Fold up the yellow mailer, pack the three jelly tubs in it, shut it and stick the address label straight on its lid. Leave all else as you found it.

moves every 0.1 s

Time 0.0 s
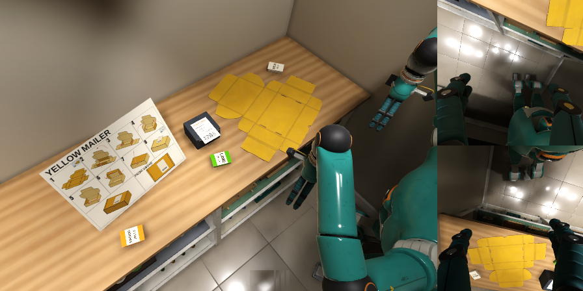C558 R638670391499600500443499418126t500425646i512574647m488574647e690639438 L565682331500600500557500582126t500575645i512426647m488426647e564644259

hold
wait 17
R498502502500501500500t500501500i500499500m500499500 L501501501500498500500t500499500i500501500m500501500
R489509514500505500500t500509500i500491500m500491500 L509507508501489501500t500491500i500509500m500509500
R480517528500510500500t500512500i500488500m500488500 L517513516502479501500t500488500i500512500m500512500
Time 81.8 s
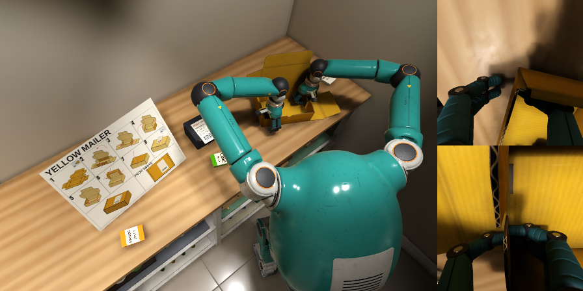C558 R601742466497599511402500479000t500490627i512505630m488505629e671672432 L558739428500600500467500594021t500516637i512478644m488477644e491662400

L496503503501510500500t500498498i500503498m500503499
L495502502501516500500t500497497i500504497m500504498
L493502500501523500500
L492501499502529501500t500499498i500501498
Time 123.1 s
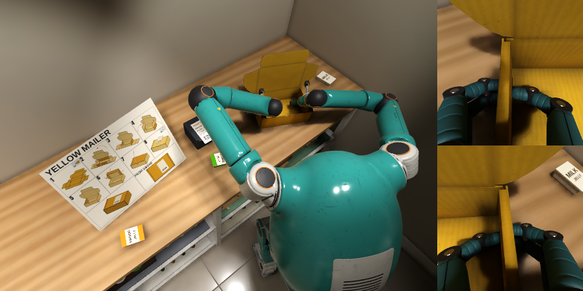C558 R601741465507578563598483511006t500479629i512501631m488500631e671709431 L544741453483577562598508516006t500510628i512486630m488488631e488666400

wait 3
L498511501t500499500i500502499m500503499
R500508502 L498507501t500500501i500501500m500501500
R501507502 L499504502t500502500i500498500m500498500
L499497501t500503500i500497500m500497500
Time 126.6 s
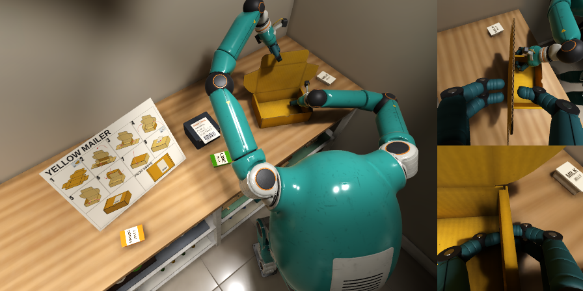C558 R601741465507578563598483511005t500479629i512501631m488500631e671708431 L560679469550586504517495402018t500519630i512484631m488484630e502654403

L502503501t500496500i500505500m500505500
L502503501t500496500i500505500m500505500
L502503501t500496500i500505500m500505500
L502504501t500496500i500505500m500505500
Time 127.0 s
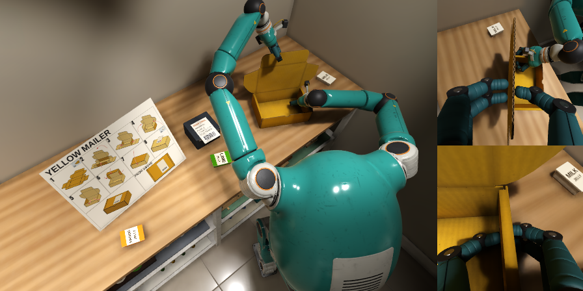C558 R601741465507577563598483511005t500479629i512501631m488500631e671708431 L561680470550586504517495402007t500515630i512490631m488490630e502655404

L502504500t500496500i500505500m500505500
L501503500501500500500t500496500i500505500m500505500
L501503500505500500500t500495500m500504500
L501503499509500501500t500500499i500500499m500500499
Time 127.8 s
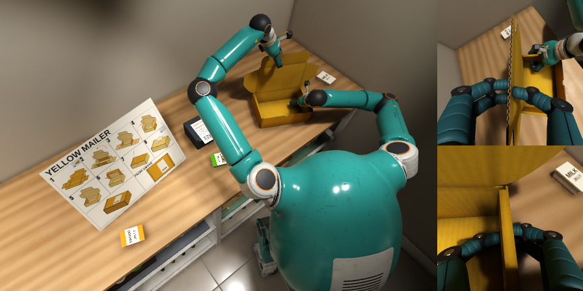C558 R601741465507577563598483511005t500479629i512501631m488500631e671709431 L562681468545582535517530406000t500510628i512493630m488495629e489653395

L500507496523500504500t500488493i500512494
L500510498523500505500i500512493
L498515504523500505500m500509495
L497520512522500505500
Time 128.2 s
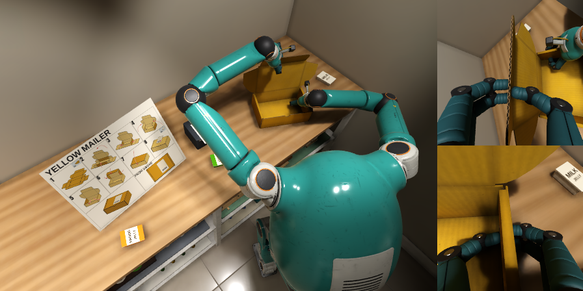C558 R601741465507577563598483511005t500479629i512501631m488500631e671709431 L562683468540568561514561422000t500509628i512494630m488494629e481653388

L496526517520500504500
L496529518519500504500
L496532517519500504500
L497532515517499503500
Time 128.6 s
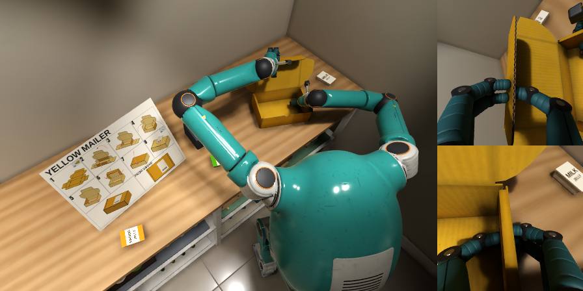C558 R601741465507578563598483511005t500479629i512501631m488500631e671709431 L561691475537549579510583445000t500509629i512494630m488491630e477659388

L498523509510499502500m500513494
L499513504502500500500
L500508501
hold
Rt500510495i500491494m500493495 L500507500t500492494i500508495m500511495
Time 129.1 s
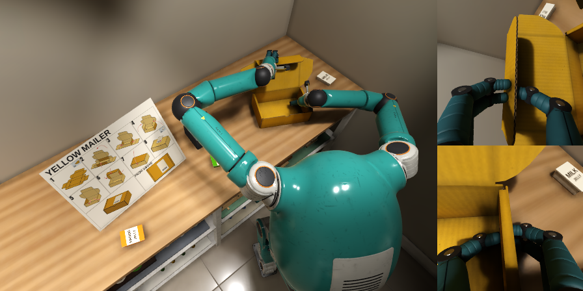C558 R601741465507578563598483511005t500479629i512501631m488500631e671709431 L561693476537543582509586450000t500510630i512494630m488491630e476663389

Rt500503499i500497499m500498499 L500502498493500499500t500498499i500503499m500504499e502491498
R501503502t500499500i500501500m500501500 L501497496488500498500t500501500i500499500m500499500
R501502501t500498500i500502500m500502500 L501493495486499498500t500502500i500498500m500498500
R500502501t500496499i500503499m500503499 L501491494486499498500t500503499i500496500m500497500
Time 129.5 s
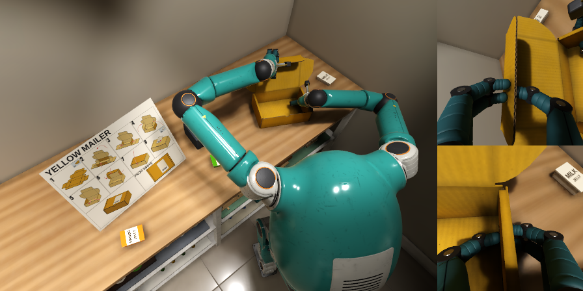C558 R601740465507577563598482511008t500477629i512502632m488501631e671708431 L561691474538553576510579440003t500511630i512492631m488489630e477658388

R500501501t500496499i500505499m500505499 L500489495487500498500t500505500i500495500m500496500
R501496500t500490500i500518499m500517500e501495501 L500486494488500497500t500513501i500486500m500488500
R501479498t500489502i500523499m500523500e499486503 L499485492489500498500t500515501i500484500m500486500
R501461496501499500500t500494502i500518500m500518501e499478505 L497483489490500498500
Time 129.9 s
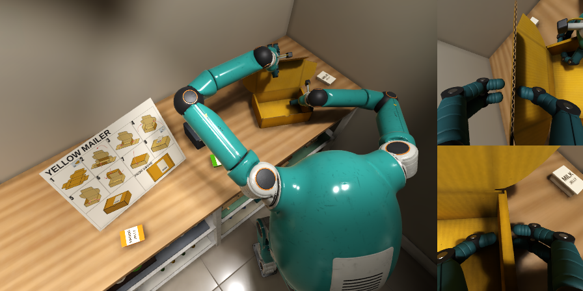C558 R602737465507576564598482511030t500469629i512516631m488515631e671706432 L561687471539564566513567427025t500522631i512481631m488479630e479654387

R503454496499495501500t500501501i500510500m500512500 L492479484491500498500t500506500
R507457497496490501500t500506500m500505500 L485479481491500497500i500497500e492491485
R511462500493482502500 L476481479489500495500
R513468503490475503500t500503499 L467486479485499492500t500500499
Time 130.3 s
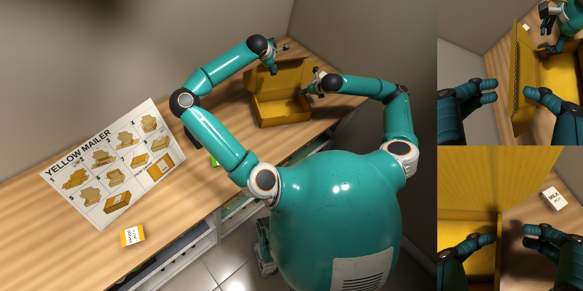C558 R603720463499579561596484522039t500470630i512526631m488526631e678695431 L556679464542570558515557419037t500528630i512474631m488474630e476651381

R515472504488471503500 L459491479482499490500
R516473505488469503500 L456496480480499488500
R515473506489469504500 L460505488479498488500
R513474508489469505500 L467515501478498489500
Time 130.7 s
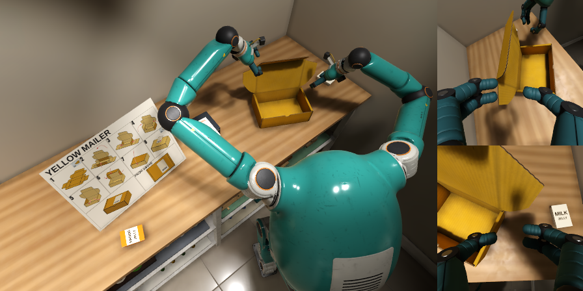C558 R610706465469588538574497567038t500472629i512526631m488526631e692690424 L537676454554576536525526407037t500528629i512474631m488473630e468656373

R509480514491469506500 L477527516478498491500e507511519
R504485520493469509500 L483537527477498492500e516513531
R500489525495469511500 L486542531477498492500e522518539
R497491529496470512500 L487540529480498493500
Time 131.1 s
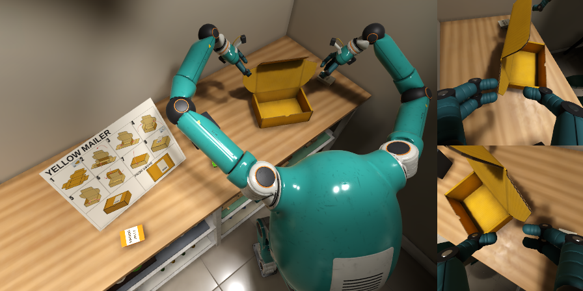C558 R612698472447585508536513592038t500472629i512526631m488526631e689691426 L529690463564576511529490405037t500528629i512474631m488473630e474662385

R496493528497473512500 L492524518488498496500
R495495526497475511500
R497496518498482508500e471489512
R498498508500492504500
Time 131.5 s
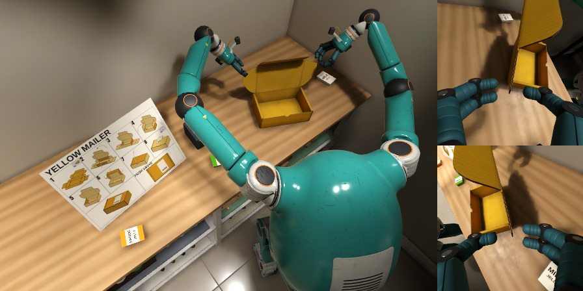C558 R609695482436575483498521598038t500472629i512526631m488526631e674689433 L527697467567574504530478407037t500528629i512474631m488473630e478666392

R501500502
hold
hold
hold
hold
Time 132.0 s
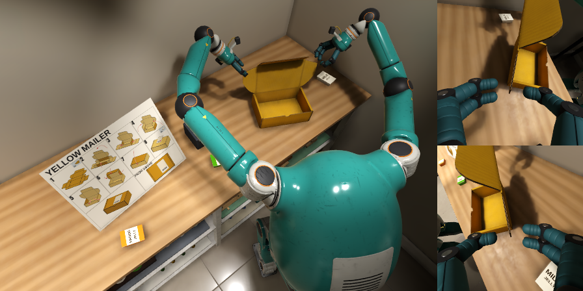C558 R610695482436575483497520598038t500472629i512526631m488526631e674689433 L527696467567574505530479407037t500528629i512474631m488473630e478666392

R500500500
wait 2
R492509498500497500500 L507509497501502500500
R484516496500494501500t500504500i500496500m500496500 L514517495501503499500t500495500i500505500m500504500
R485516497500494501500t500505500i500495500m500495500 L512516497501503499500m500505500
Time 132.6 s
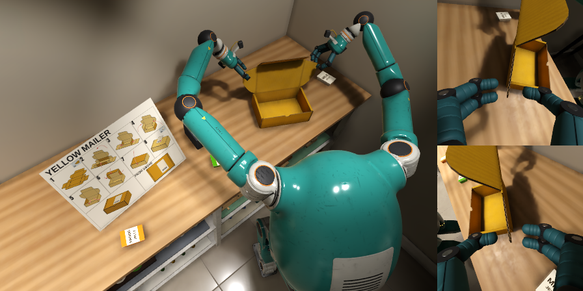C558 R605699481436574479491520598034t500474629i512525631m488525631e673691433 L531701466567574504527480406033t500526629i512476631m488475630e477668391

R491509498i500495500m500495500 L507508499t500495500i500505500
R497504499501499500500t500503500i500495500m500495500 L504504499500501500500t500497500i500505499m500505500
R499502499501499500500t500502500i500495500m500495500 L502502499500501500500i500505500m500505500
R499502500500499501500t500502500i500495500m500495500 L501502500t500498500i500505500
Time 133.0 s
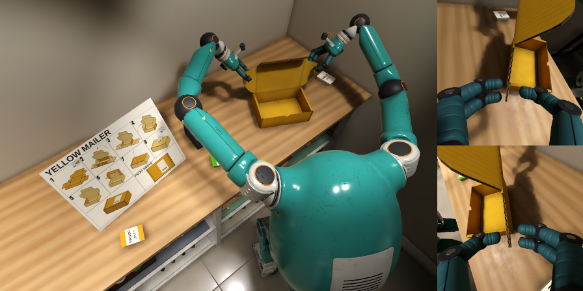C558 R604701480437574478489519598025t500477629i512519631m488519631e672692433 L532703466568574503526480405023t500522629i512482631m488481630e477669392

R498502500t500503500i500495500m500495500 L501502501500501500500t500497500i500505500m500505500
R498501500500499500500t500504500i500495500m500495500 L501502500t500496500i500505500m500505500
R499501499t500504500i500495500m500495500 L502501500t500496500i500505500
R499502499t500504500i500495500m500495500 L501501500t500496500i500505500m500505500
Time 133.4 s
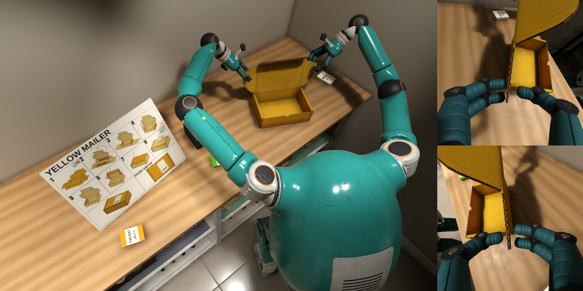C558 R603702480437574478488519597015t500481630i512513631m488513631e671693434 L533703466568574502525480405014t500518630i512487631m488486630e477669392

R499502499t500504500i500495500m500495500 L501502500500501500500t500496500i500505500m500505500
R498501500500499500500t500504500i500495500m500495500 L502502500t500496500i500505500
R498501500t500505500i500495500m500495500 Lt500496500i500505500m500505500
R499501499500501500500t500505500i500495500m500495500 L502501499500499500500t500496500i500505500m500505501
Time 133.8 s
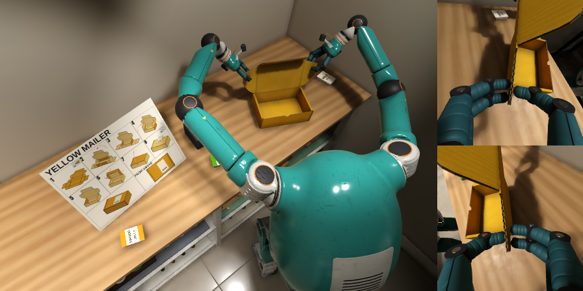C558 R602703480437574477487519597004t500486630i512507631m488508631e671693434 L533704466568574502524480405004t500513630i512493631m488491630e477669392

R499501498500504500500t500505500i500496500m500496500 L502501498500496500500t500495500
R499500495500512498500t500502500m500499500 L503500495499488502500t500495500m500504500
R499499491501520496500t500504497i500497498m500496497 L504499493499479504500t500498498i500502498m500502498e483485476
R499498489501524495500t500508494i500494496m500492495 L505498491499475505500t500495495i500506496m500506495e484482474
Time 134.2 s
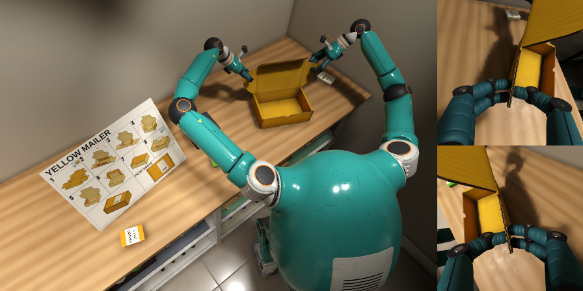C558 R602702478436577492509518598000t500489629i512504630m488507631e677695431 L534704464562577516545481413000t500511630i512495630m488492631e473666386

R497498489501525495500t500511492i500491494m500489493 L506498490499475505500t500491492i500509494m500510493e488482476
R496499490501526495500i500492495 L507498491499475505500t500489493i500509495m500511494
R496498490501526496500t500511493i500491495m500488493 L508497492499475505500m500511494
R495498490501525496500m500489494 L509498493499475505500
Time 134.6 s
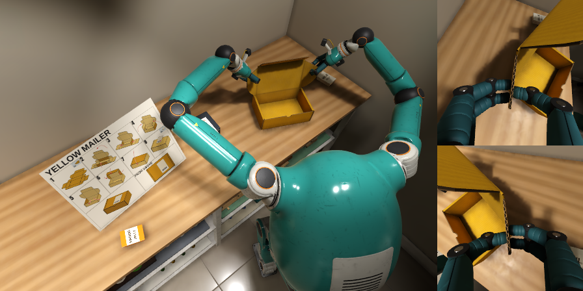C558 R602702474443581516546515587000t500490629i512504630m488505630e686694427 L536703461547581535575484436000t500510629i512495630m488494630e469659377

R494498491501525495500 L510498494499474505500
R492498492501525495500 L511498495499474505500i500510495m500509495
R491498492501526495500 L512498496499475505500e515478505
R489498493501525495500 L513499497499475505500e520477509
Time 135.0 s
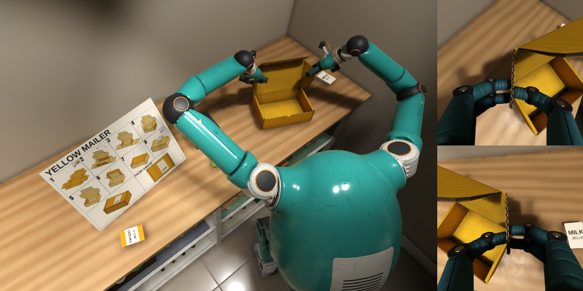C558 R600702471460584536576509564000t500490629i512505630m488505630e686690428 L540703459525584548594490468000t500510629i512495630m488495630e472651376

R487498493501525495500 L514499498499474505500
R486499494501525495500i500489493e472486512 L514499500498475505500e526486520
R486499495501523496500 L514500501499477505500e527490522
R490499497500514497500 L510500501500485504500i500512493e520494516
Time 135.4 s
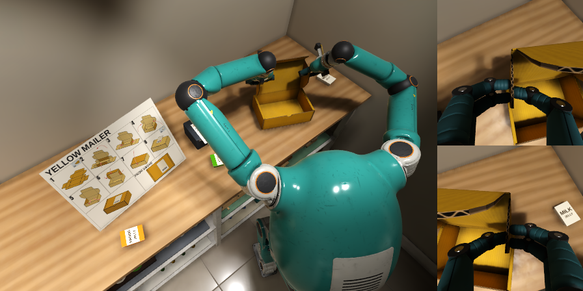C558 R596701469480585548594503533000t500490629i512507631m488505630e676684432 L543702458501586552600496504000t500510629i512493631m488495630e482645383

R494499498
R496499499500500500500 L504500501
hold
hold
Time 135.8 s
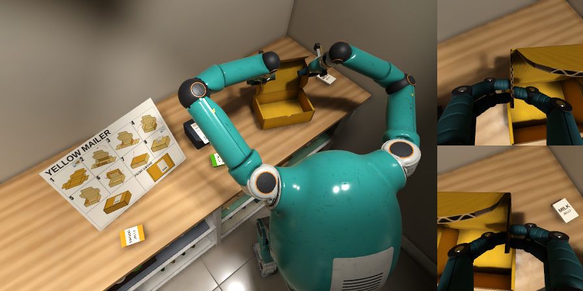C558 R596701469482586548595503531000t500490629i512507631m488505630e674684433 L544702458499586551600497506000t500510629i512494631m488495630e484644384

R499500501500493501500t500508495i500490494m500493496 L501501501500507498500t500493495i500510494m500506496
R502500502499487502500t500503498i500496498m500497498 L498501501500513497500t500497499i500504499m500502499
R503500502499485502500t500499500i500501500m500501500 L496501501500515498500t500501500i500499500m500499500
R503500502499485502500t500498500i500502500m500502500 L496501502500514498500t500502500i500498500m500498500
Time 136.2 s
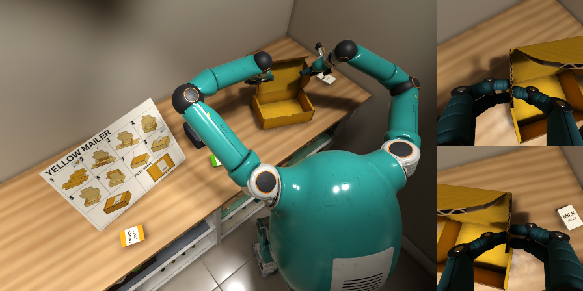C558 R597701470474585545590505543000t500489630i512508631m488506630e678685431 L543702458509585551600494493000t500510629i512493631m488494630e479647382

R504500503499485503500t500496500i500503500m500503500 L495501502500514497500t500504500i500497500m500497500
R506500503499486503500t500495500i500504500m500504500 L494500501500514497500t500504500i500496500m500496500
R507499503500487502500t500489500i500513499m500515500 L493498500501513498500t500511500i500486499m500485500
R508496502500488502500t500482500i500520499m500524499 L493496499501512498500t500518500i500480499m500479499
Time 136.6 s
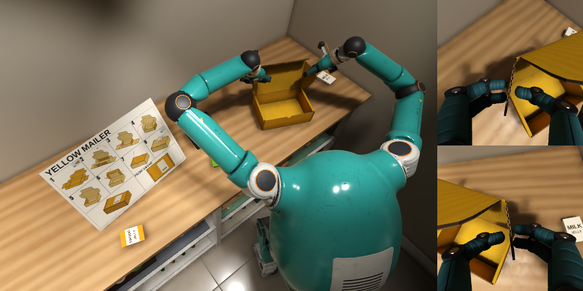C558 R599701471461584537577509563018t500481630i512516631m488515631e684688429 L540702458523585548595491471017t500518629i512484630m488485630e474651378

R510491499499489502500t500480505i500525507m500531506 L491491496501511498500t500520505i500475507m500470507
R513485497499490502500t500482511i500522512m500523512 L489484493500510498500t500519511i500478512m500477512
R515479495500492502500t500488511m500513511 L487479490500509498500t500513511i500486511m500486511e490500484
R518478495501491500500i500506505m500503506 L485478487500507498500t500507507e490498481
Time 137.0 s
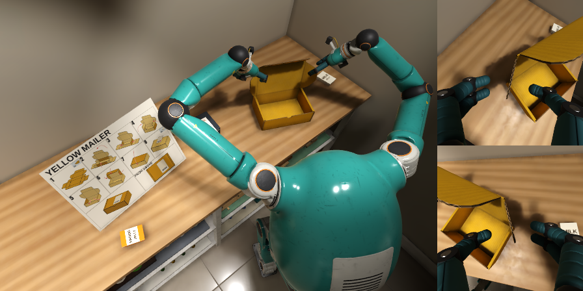C558 R605694469453583530568511573065t500460640i512541642m488542642e689687426 L536695455533583545590488457064t500540640i512459642m488458641e469653373

R526488498503485494500t500498502 L478490477497501501500m500500502
R532500498507478488500 L470504468493495503500
R527505484508474486500 L466510463491493503500
R516502468508472486500 L466510462491492503500
